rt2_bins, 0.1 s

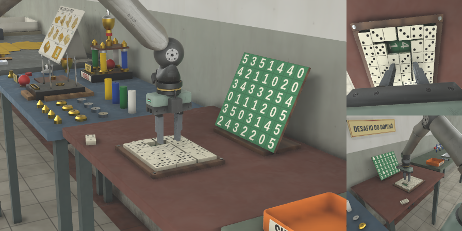R 590 -162 48, 0 0 -100, 100 0 0, 40. Base. Camera -4 -1276 475, 46 84 -28, 88 -48 0

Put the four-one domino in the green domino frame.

0 119 141 129 128 128 123 162 128 128 128
